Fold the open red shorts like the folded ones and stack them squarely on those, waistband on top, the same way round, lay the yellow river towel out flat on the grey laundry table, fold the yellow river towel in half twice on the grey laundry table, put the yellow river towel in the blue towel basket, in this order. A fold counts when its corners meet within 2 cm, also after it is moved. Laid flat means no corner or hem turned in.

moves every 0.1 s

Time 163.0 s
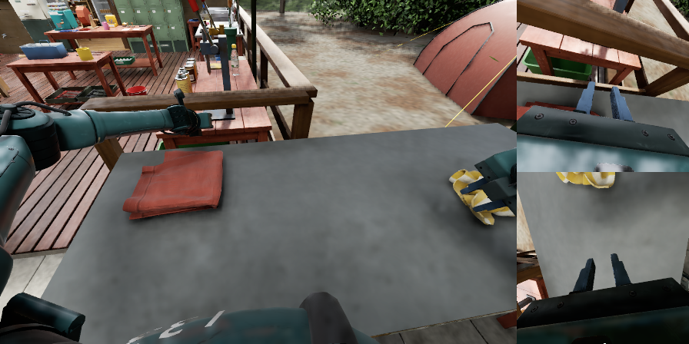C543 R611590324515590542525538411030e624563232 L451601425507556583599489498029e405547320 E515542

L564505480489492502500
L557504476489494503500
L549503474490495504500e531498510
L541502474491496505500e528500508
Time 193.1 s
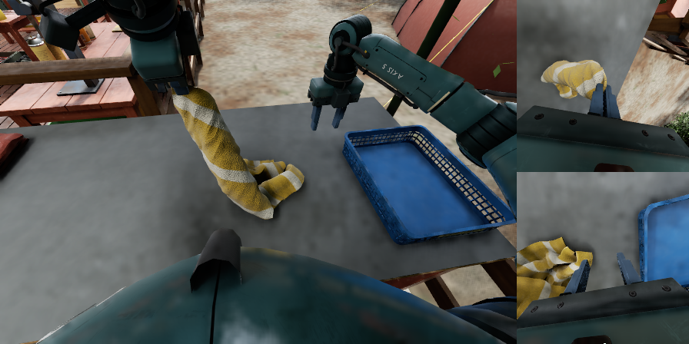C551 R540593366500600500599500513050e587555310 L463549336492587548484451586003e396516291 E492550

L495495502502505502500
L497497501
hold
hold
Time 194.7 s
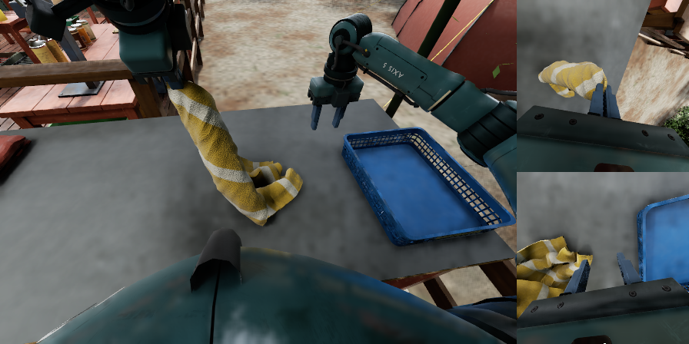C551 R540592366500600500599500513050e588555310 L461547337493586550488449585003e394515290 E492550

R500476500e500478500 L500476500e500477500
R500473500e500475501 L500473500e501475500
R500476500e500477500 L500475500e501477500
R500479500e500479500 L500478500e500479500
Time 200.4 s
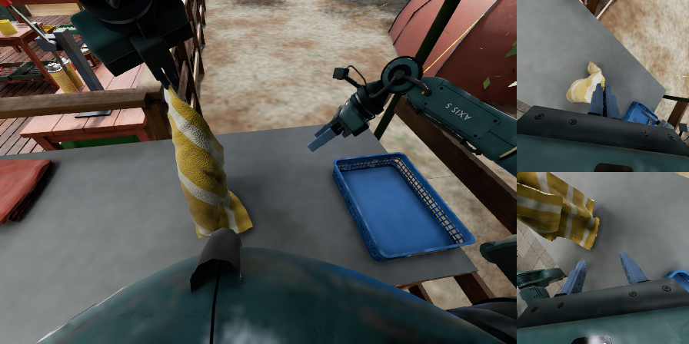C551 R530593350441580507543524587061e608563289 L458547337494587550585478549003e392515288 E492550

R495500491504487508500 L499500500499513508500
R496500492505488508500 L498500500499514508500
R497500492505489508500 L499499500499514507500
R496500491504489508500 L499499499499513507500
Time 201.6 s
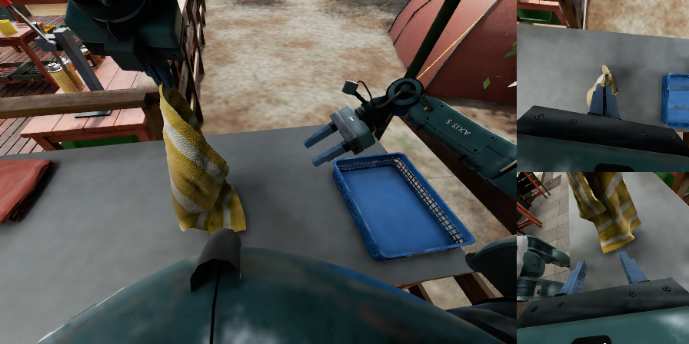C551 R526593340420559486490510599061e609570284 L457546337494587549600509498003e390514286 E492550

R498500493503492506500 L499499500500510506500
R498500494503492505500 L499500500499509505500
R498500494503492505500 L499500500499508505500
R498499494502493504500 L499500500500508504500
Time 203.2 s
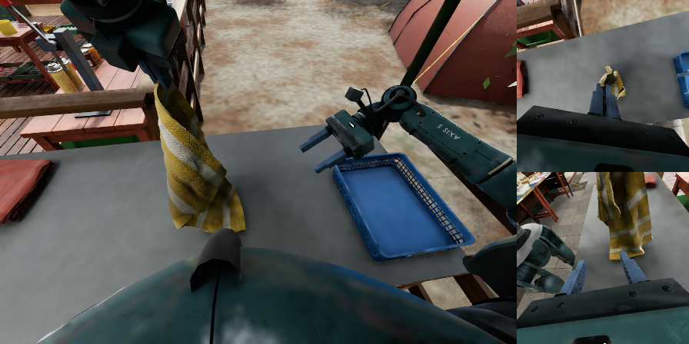C551 R524592336417550474470500595061e606574284 L456546337493587550595521476003e390514286 E492550

hold
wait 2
R492501502500498501485
R484503503499495502500
R477504503499494502500
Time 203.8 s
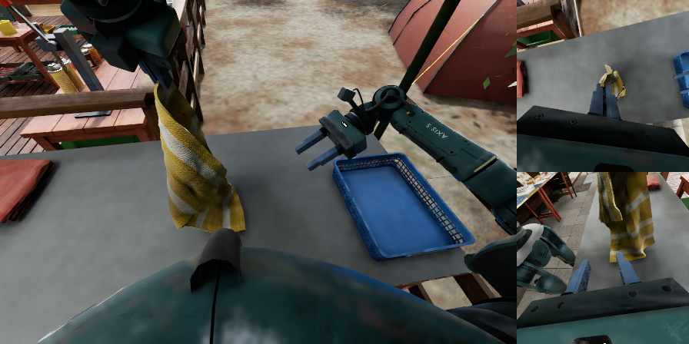C551 R520593336418548470466500594046e603575287 L456546337493587550595521476003e390514286 E492550

R474504504499493502500
R471504504498492503500
R469505505498491504500
R467506505498491504500
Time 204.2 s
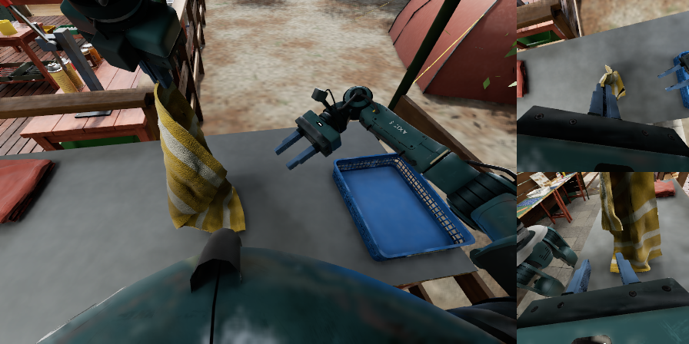C551 R507595339420543458454501589046e592579296 L456546337493587550595521476003e390514286 E492550

R466506505498491503500
R466506505498491503500
R468505505498492503500
R470504505498492503500
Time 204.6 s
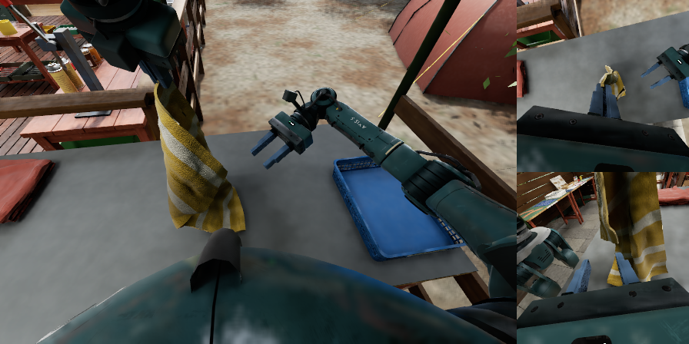C551 R494597341424538447443501582046e575580304 L456546337493587550595521476003e390514286 E492550

R473504505499493503500
R477504503499494503500
R482503502499495502500
R490501502
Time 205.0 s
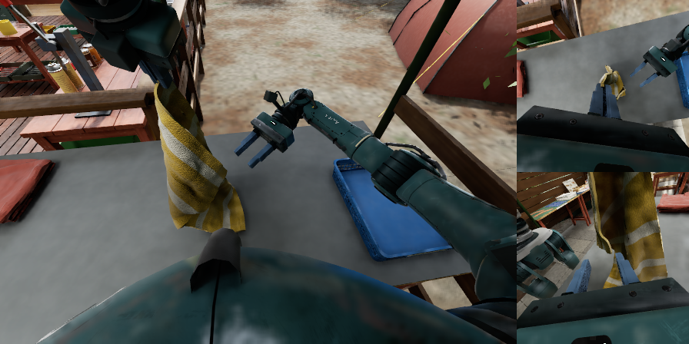C551 R485599343428534440436500577046e562579309 L456546337493587550595521476003e390514286 E492550

hold
R500500500
hold
R499501500
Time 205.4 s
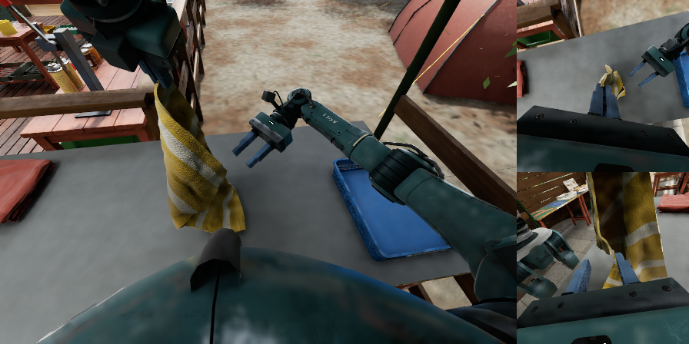C551 R484599343428535440436500577046e561578310 L456546337493587550595521476003e390514286 E492550

R497502498
R493503495
R489504492
R487506490
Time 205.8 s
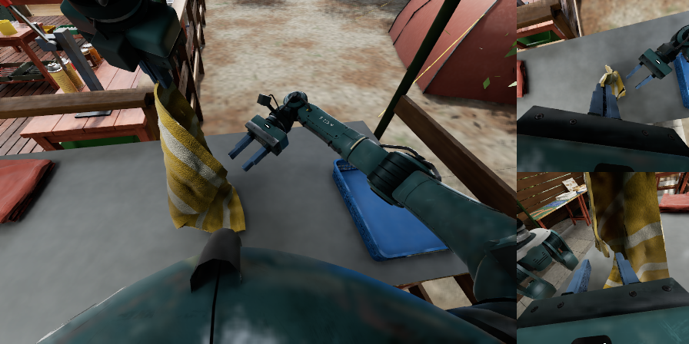C551 R481600341428535440436500577046e560579309 L456546337493587550595521476003e390514286 E492550

R486506489
R486506489
R485506490
R486506490
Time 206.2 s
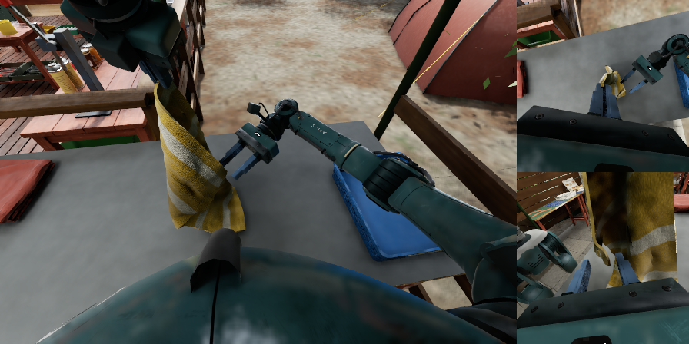C551 R474603336428535440436500577046e558582308 L456546337493587550595521476003e390514286 E492550

R488504492
R491503493
R495502496
hold
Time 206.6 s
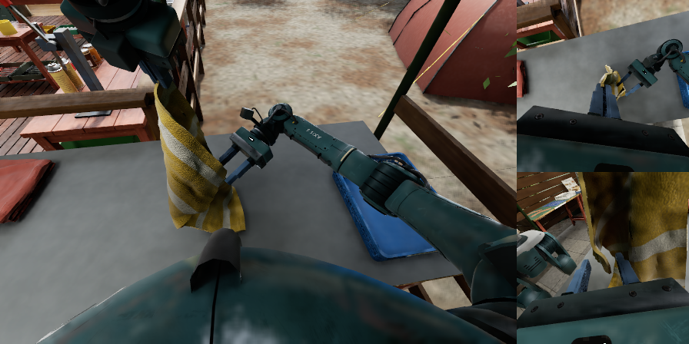C551 R471604334428535440436500577046e557584307 L456546337493587550595521476003e390514286 E492550

hold
R500500500500500501476
hold
hold
hold
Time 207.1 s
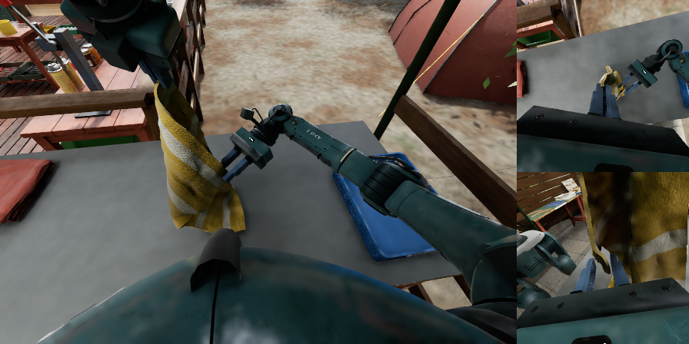C551 R471604334427534440436500577027e557584307 L456546337493587550595521476003e390514286 E492550

hold
hold
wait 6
R501500500500500500478
hold
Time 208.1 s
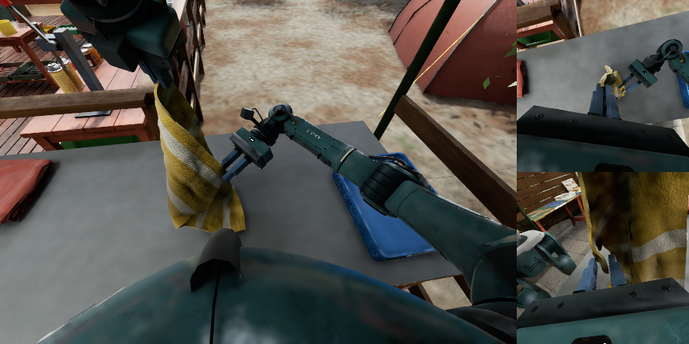C551 R471604334428534440436500577022e557584307 L456546337493587550595521476003e390514286 E492550

R500500500
hold
hold
hold
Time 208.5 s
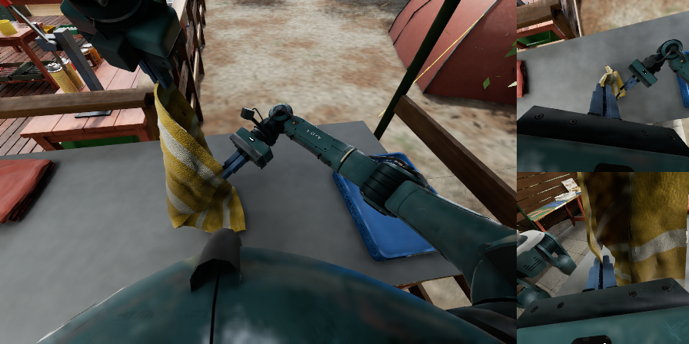C551 R471604334427534440436500577003e557584307 L456546337493587550595521476003e390514286 E492550

hold
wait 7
R501500498500502499500 L500500501
R502500497500504497500 L499500501
R503500496500505497500 L499500501499499500500
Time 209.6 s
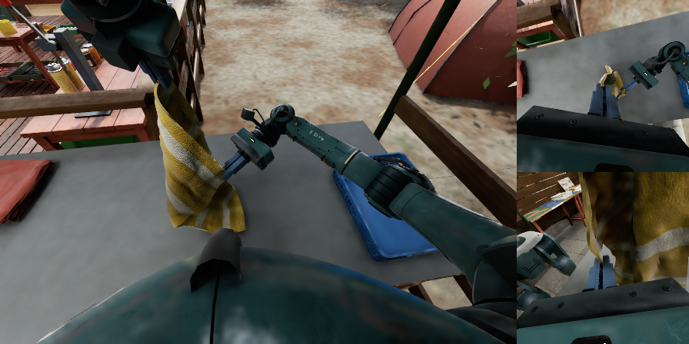C551 R472604333426536443439501579003e559585306 L456546337493587549595521476003e390514286 E492550

R503499495500505497500 L499500502499499499500
R503499495500506497500 L499500502499499499500
R503498495501506497500 L499499502500499499500
R503498494501506497500 L499499502500499499500
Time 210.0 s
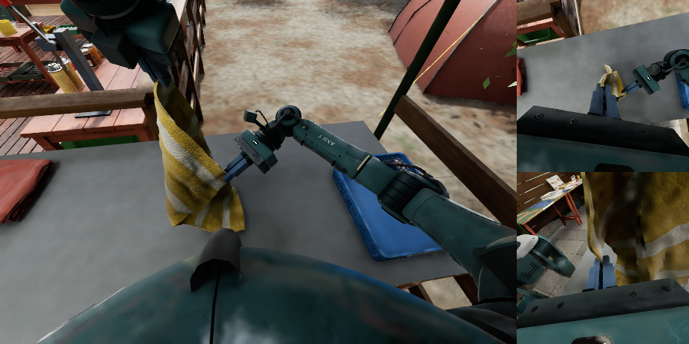C551 R473603330423540449446503584003e566586303 L455546338494587548595519477003e390514286 E492550

R503498494500507496500 L499500502500499499500
R504498494500507496500 L499500502499498500500
R503497494500507496500 L499500503499498500500
R503497493500508496500 L500499503499499499500
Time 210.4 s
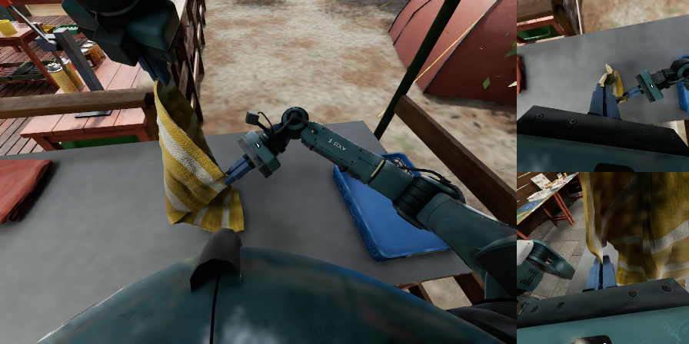C551 R474602328421544457455506589003e572587301 L455546339493588547596518480003e390514286 E492550

R503496493500508496500 L499500503500499499500
R504496493501508496500 L499499503500498499500
R504495493501508496500 L499500503499498499500
R503495492500509495500 L500500503499498499500
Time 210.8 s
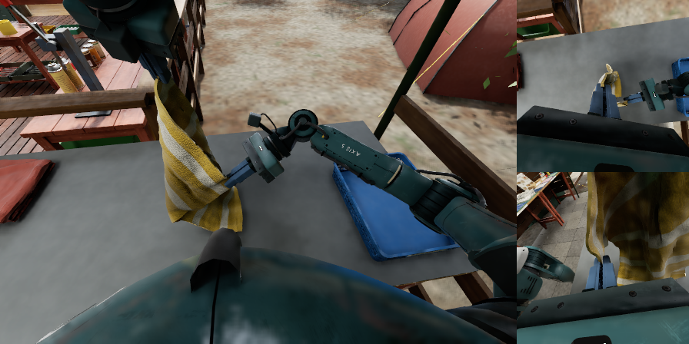C551 R476601325419549466465507593003e579586298 L455546340494588546597517482003e391514287 E492550

R503495492500509495500 L500500503499498499500
R503495492501509495500 L499499503499498499500
R503494493501509495500 L499499503499498499500
R503493493500509495500 L500499503
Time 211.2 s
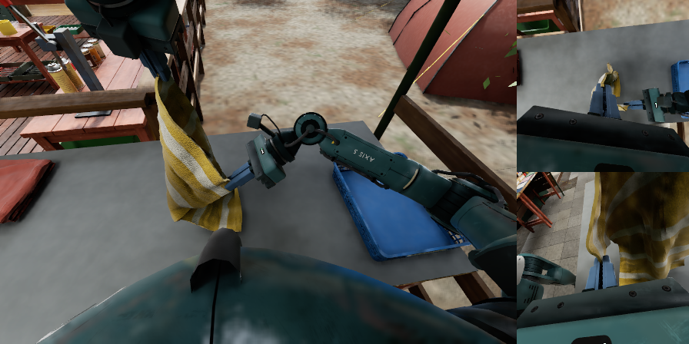C551 R477598321420556479480509598003e585584297 L454546342493589545598515485003e391514287 E492550

R503493492500510495500 L500500504499498499500
R502493492501510495500 L500500504499498498500
R502492493501510494500 L500499503499498498500
R502491493500510494500 L500499504500498499500
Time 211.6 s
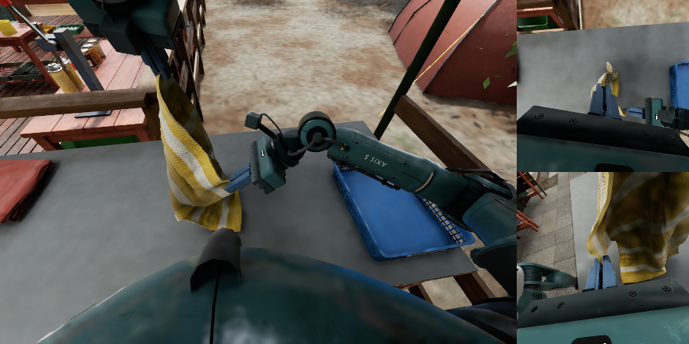C551 R478596318422561489493509599003e589581297 L454546343494590543598513487003e392515288 E492550

R503491492500511494500 L500499504499497499500
R503491492501511494500 L500499504499497498500
R502491492501511494500 L500499504499498498500
R501491492500511494500 L500499504499498499500
